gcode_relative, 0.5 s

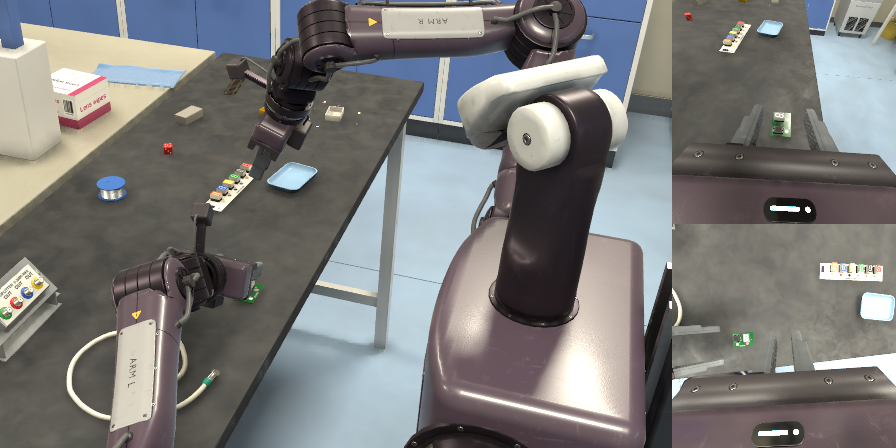R 489 -420 189, 38 -15 -91, 0 -99 16, 17. L 481 -303 82, 0 -89 -46, -100 0 0, 51. Camera 65 620 801, 23 -81 -54, -95 -30 3

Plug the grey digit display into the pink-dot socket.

M2
